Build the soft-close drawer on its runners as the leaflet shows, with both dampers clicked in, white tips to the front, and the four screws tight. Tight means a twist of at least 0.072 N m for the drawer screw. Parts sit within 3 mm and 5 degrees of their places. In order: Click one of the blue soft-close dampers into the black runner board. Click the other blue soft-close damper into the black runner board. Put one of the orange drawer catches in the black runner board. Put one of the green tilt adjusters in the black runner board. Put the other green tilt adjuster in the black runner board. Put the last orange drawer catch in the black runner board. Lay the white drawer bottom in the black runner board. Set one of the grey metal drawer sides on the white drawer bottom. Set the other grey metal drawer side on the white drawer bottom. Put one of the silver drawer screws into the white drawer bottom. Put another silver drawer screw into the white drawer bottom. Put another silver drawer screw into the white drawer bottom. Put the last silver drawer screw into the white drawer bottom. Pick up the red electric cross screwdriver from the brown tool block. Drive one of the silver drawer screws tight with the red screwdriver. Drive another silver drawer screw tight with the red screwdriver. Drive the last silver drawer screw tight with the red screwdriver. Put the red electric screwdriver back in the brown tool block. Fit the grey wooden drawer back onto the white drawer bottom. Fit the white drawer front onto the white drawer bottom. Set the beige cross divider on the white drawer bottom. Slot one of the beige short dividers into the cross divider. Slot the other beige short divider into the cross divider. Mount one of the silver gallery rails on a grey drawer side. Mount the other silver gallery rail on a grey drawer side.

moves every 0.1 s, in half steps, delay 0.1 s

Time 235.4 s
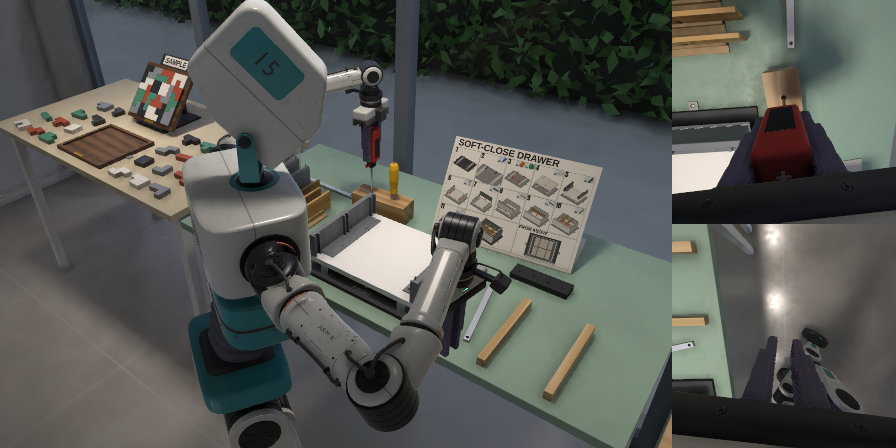C534 R541708448499600500425500434018e507663385 L515713656501600500557500582042e442656638

L500508500
L500508500
L500508500
hold
hold
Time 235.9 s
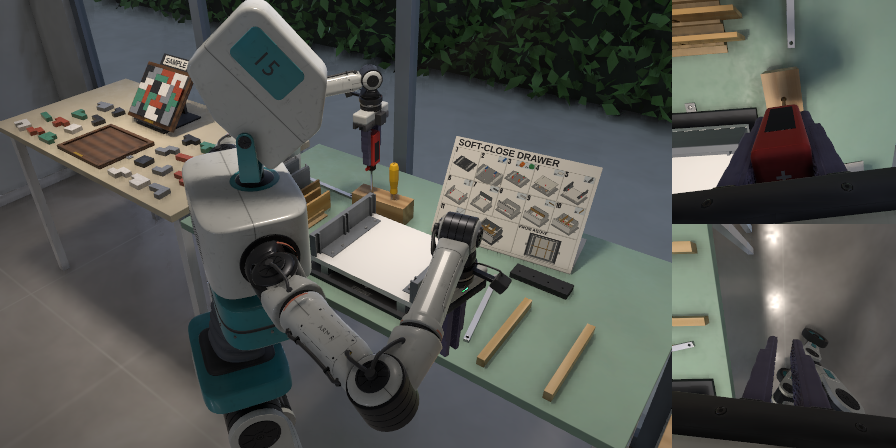C534 R541708448500600500425500434018e507663385 L515716656501600500557500582042e442657638

hold
L500510500
L500526500
L501538498
L500558500
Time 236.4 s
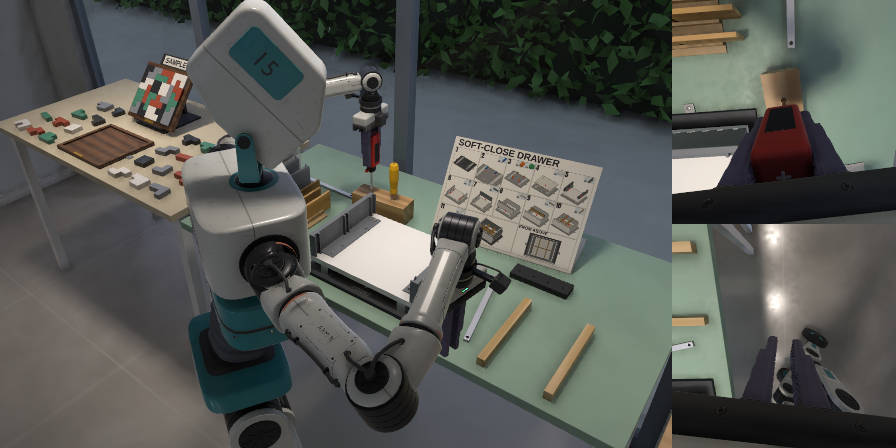C534 R541707447500600500425500434018e507663385 L515717656501600500557499582042e442658638

L500574500
L502548501496500500500
L501518498
L501508498
L500504500
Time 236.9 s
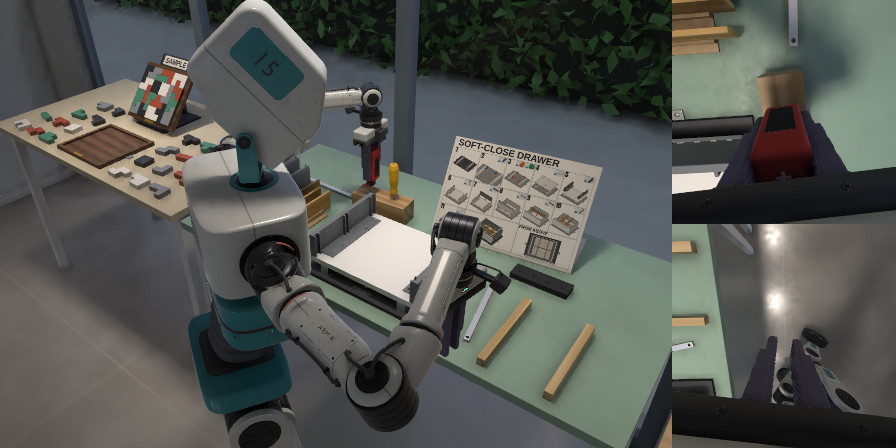C534 R541708447500600500425500434018e507663385 L515729656501600499557500582042e441662639

hold
hold
hold
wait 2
L501500498500500500520
hold
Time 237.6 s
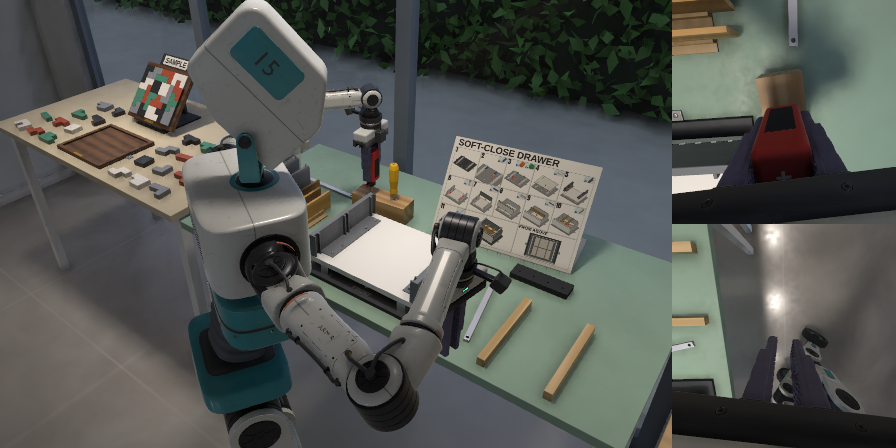C534 R541708448500600500425500434018e507663385 L515730656501600499557500582042e441662639

hold
L500498500
hold
hold
hold
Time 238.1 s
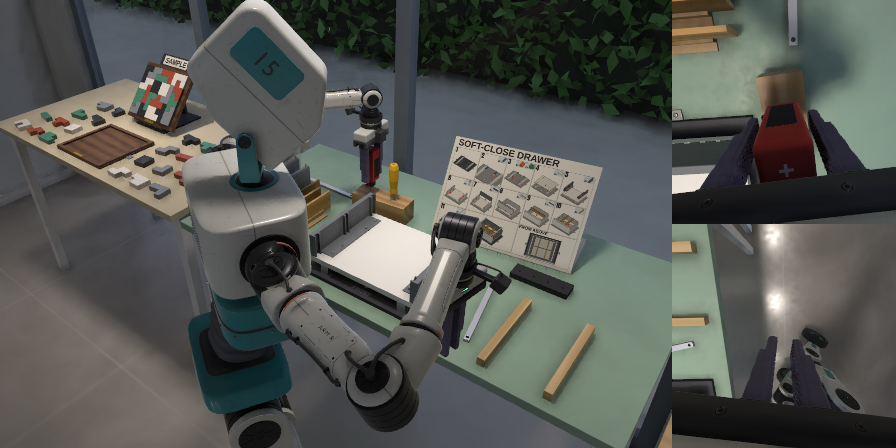C534 R541708448500600500425500434018e507663385 L515730656501600499557500582062e441662639

hold
L500482500e501484498
L500462500e501480498
L500446500
L500440500
L500436500
